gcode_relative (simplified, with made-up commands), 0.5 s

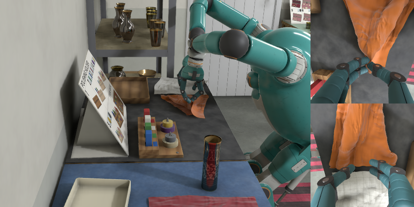R 437 -31 63, 11 1 -99, 99 11 11, 34, tips 0 -26 146, 12 25 147, -12 25 147. L 450 152 72, 15 2 -99, -98 -9 -15, 0, tips 0 19 143, 12 8 142, -12 8 143. Base. Camera 525 1621 661, 4 -92 -38, -100 -4 1

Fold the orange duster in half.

T1 G91 G1 X-54.5 Y-2.2 Z-0.8 A-0.5 B4.5 C0.0 S45.1
T1 M100 (thumb) 0.0 -4.1 0.0
T1 M100 (index) 0.0 4.0 0.1
T1 M100 (middle) 0.0 5.0 0.1
